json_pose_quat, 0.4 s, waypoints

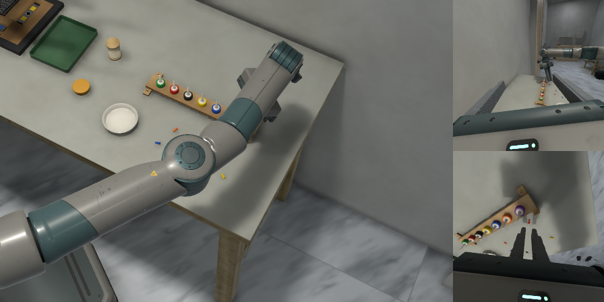R 702 -68 51, -42 5 -91, -13 -99 0, 16. L 479 386 302, 75 -65 -14, -64 -76 13, 128. Camera 276 -714 1324, 26 41 -87, 88 -48 4
{"right": {"position": [0.702, -0.068, 0.051], "rotation": [0.012, -0.974, 0.063, 0.216], "gripper": 0.016}, "left": {"position": [0.479, 0.386, 0.302], "rotation": [0.268, 0.723, -0.218, 0.599], "gripper": 0.128}}

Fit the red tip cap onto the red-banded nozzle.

{"right": {"position": [0.696, -0.065, 0.016], "rotation": [0.013, -0.974, 0.063, 0.216]}, "left": {"position": [0.479, 0.386, 0.303], "rotation": [0.267, 0.722, -0.218, 0.599]}}
